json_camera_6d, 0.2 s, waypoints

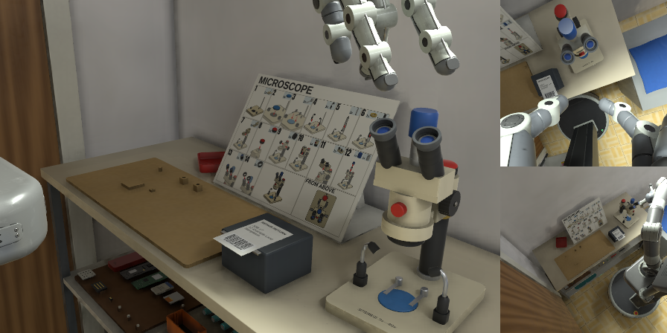R 118 -130 570, 14 87 47, 28 42 -86, 46, tips 0 -35 176, 30 125 157, 0 33 178, -30 123 159. Base. Camera 473, 1 -94 -34
{"arm": {"position": [0.118, -0.130, 0.570], "rotation": [0.950, -0.251, 0.185, 0.279, 0.418, -0.865], "gripper": 0.046, "thumb": [0.000, -0.035, 0.176], "index": [0.030, 0.125, 0.157], "middle": [0.000, 0.033, 0.178], "ring": [-0.030, 0.123, 0.159]}, "base": [0.000, 0.000, 0.000]}

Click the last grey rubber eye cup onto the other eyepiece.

{"done": true}
